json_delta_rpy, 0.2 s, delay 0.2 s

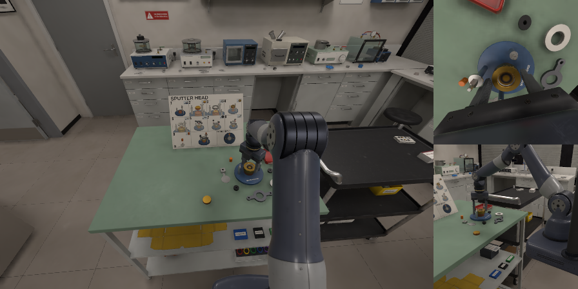R 595 22 60, 0 -1 -100, -69 -72 0, 65. Base. Head 3 40. Camera 27 157 674, 76 3 -65, 4 -100 0

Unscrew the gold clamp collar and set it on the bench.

{"arm": {"position": {"x": -0.2, "y": -0.3, "z": -0.1}, "grip": 0.48}}
